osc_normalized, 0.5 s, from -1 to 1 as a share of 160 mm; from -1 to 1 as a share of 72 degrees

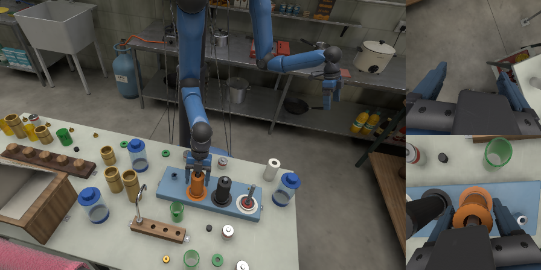R 368 -451 130, 19 -24 -95, -80 -60 0, 68. L 584 235 294, 42 -2 -91, -4 -100 0, 94. Base. Camera 716 -855 925, -46 54 -70, 73 68 6

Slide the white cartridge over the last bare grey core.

[0.008, 0.012, 0.388, 0.000, 0.000, 0.000, -0.58, 0.000, 0.000, 0.000, 0.000, 0.000, 0.000, -1.00, 0.000, 0.000, 0.000]
